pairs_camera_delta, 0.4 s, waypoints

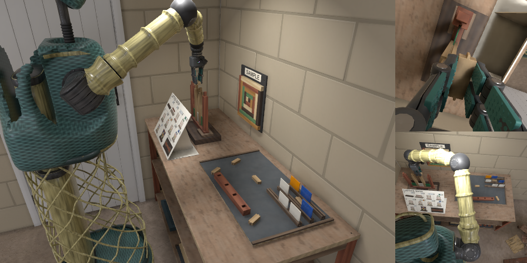R -1 -318 1732, 2 90 44, -92 19 -35, 21. Base. Camera 1670, -2 -90 -44

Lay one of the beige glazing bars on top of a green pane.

position x=-19 y=-47 z=+118 rotation rx=+0.4 ry=+4.2 rz=+2.0 grip=-21 | base forward=+0 left=+0 turn_left=+0.0
